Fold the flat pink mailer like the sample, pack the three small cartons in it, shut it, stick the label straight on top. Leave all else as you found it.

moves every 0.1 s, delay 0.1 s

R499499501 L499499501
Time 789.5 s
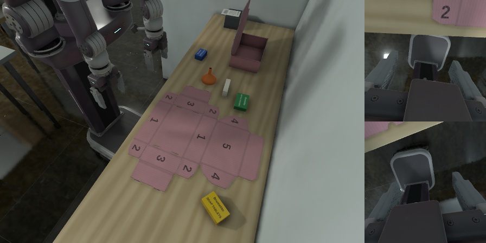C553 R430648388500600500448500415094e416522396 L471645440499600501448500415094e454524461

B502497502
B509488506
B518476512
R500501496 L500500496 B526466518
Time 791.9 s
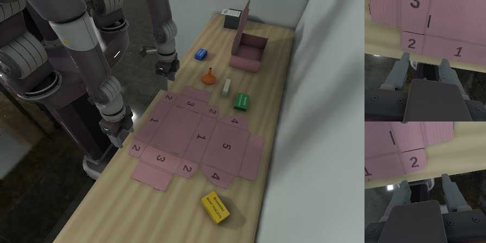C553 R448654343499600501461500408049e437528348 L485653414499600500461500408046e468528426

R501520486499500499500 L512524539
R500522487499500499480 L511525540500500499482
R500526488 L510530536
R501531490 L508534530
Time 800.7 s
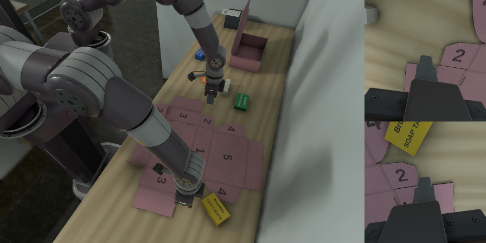C553 R501670298500600500474500403000e459558313 L529670403500600500475500403000e487557411

hold
hold
R499506499 L499506498
R499514497 L498513494
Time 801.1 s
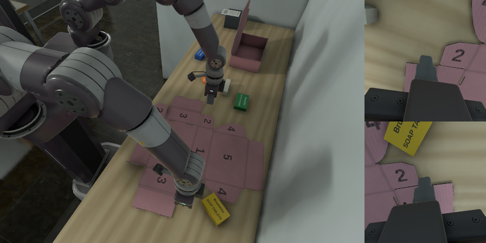C553 R501671298500600500474500403000e460559312 L529671403500600500475500403000e487557411

R499517496 L498516493
R499516496500499500500 L498516494
R499514498 L498514496
R499512499 L498512499
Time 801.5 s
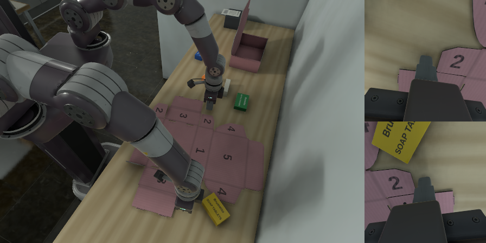C553 R501678297500600500475500403000e461565311 L528678400500600500475500403000e489563409

R499510500 L499510500
R499508500 L499508500
R499505501 L500505500
hold
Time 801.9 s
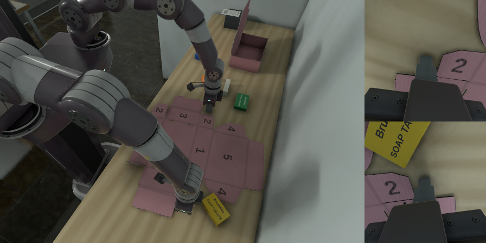C553 R501681297500600500475500403000e462568311 L528681400500600500475500403000e489566409

hold
R501503510 L497503491
R503502518 L494502483
R503501516 L494501485
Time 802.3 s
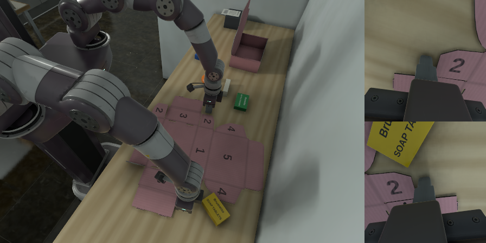C553 R502681300500600500475499403000e462568313 L527681397500600500474501403000e489566406

R501499509 L496499493
R499494505 L498494497
R499488505 L498489496
R500484506 L497483495
